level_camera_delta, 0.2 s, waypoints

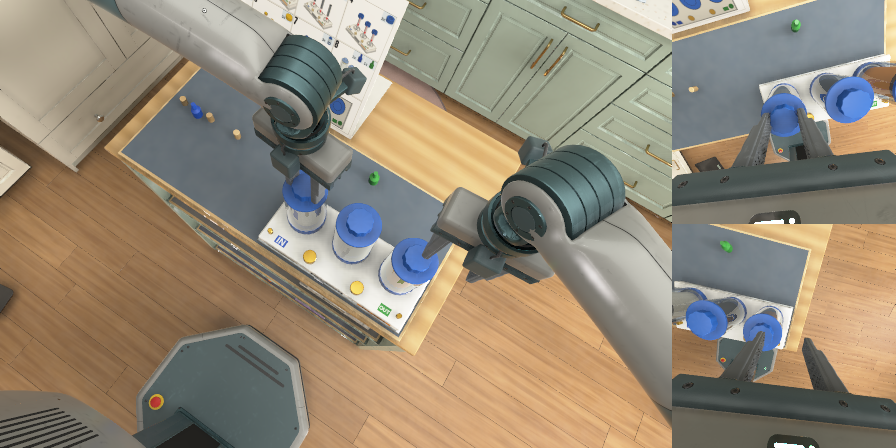R 200 548 119, -1 100 0, 88 1 -48, 62. L -20 586 252, 0 100 0, 78 0 -62, 42. Base. Camera 785, 5 95 30, 100 -5 0

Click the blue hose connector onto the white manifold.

R500500500 L500501499500564500490 B500500500
